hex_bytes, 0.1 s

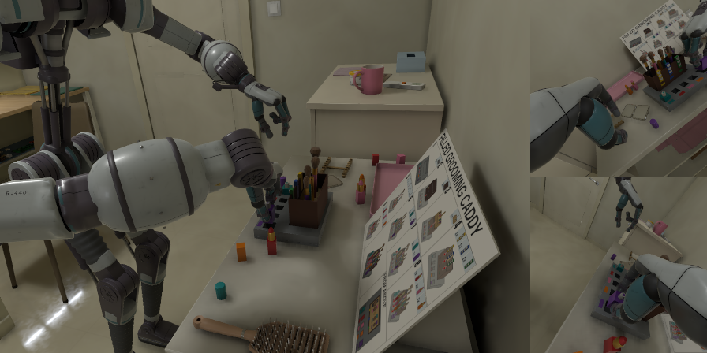R -25 451 752, 5 99 16, 35 -17 92, 10, tips 21 37 153, 24 78 154, 9 56 78. L 10 374 1094, 20 97 -11, -86 23 46, 18, tips 21 -31 153, 23 -84 154, 9 -54 93. Base. Camera 528, -3 44 90, 100 7 0

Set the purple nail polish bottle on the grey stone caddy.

7FF7F881983F7F8800FFF800800800800800800800800800800800800800800800D94800800800800800800800800800800800800
